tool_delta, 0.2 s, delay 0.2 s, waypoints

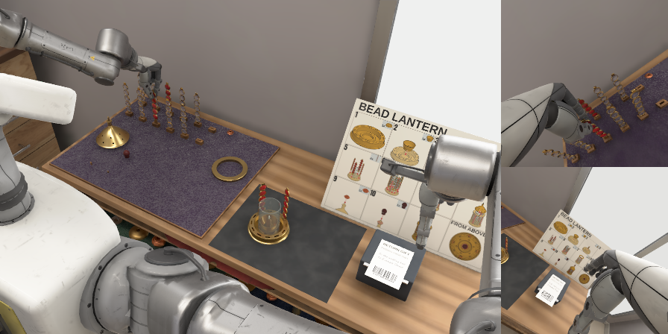R 317 617 568, 0 100 0, 50 1 86, 104, tips 9 -10 133, 25 112 135, 6 113 135, -11 113 131. L -286 812 1239, 0 100 0, -51 0 -86, 0, tips 17 -44 134, 19 -60 135, 7 -47 75, -11 -44 66. Base. Camera 939, 1 67 75, 100 -2 0

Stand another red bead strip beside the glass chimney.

R499500500499500500500t500500500i500500500m500500500r500500500 L500501483500500500500t502477490i503522489m500500495r500498495 B500500500
